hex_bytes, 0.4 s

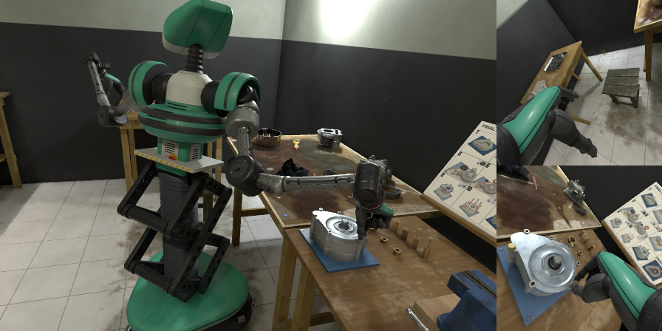R 338 476 695, 0 100 1, 70 0 72, 0, tips 14 37 125, 16 58 127, 7 45 71, -10 41 64, -22 40 58. L -686 355 1649, 0 100 0, -50 0 -86, 96, tips 15 12 123, 21 -106 124, 4 -106 125, -13 -107 122, -28 -104 102. Base. Camera 581, 2 39 92, 100 -6 0

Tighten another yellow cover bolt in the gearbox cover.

800800800800800800F387A67E27FE84A8197FD800800800800800800800800800800800800800800800000800800800800800800800800800800800800800800800800800800
